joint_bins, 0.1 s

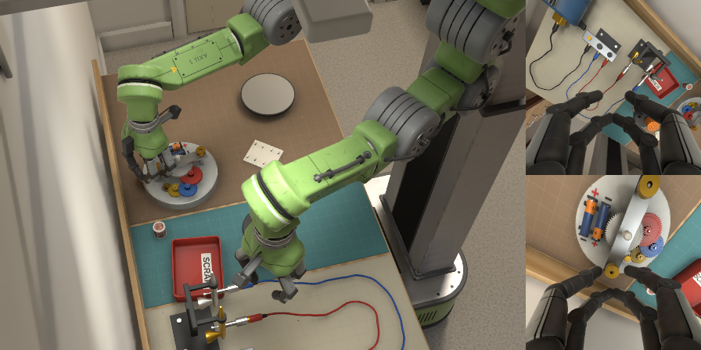R joints -22 36 12 49 145 112 43, 613 27 84, 7 5 -100, -54 84 1, 30, tips 18 -23 146, 18 23 146, -18 4 145, -18 -7 145. L joints 30 -9 95 31 109 161 -155, 456 414 271, -1 -1 -100, 59 -81 0, 30, tips 19 23 146, 18 -23 146, -18 -5 145, -18 5 145. Torso joints 774. Base. Camera 616 910 1347, -15 -54 -83, -97 26 1

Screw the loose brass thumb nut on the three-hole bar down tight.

128 127 130 125 131 130 86 60 128 128 128 128 128 128 128 128 128 128 128 128 128 128 128 128 128 128 128 62 128 128 128 128 128 128 128 128 128 128 128 128 128 128 128 128
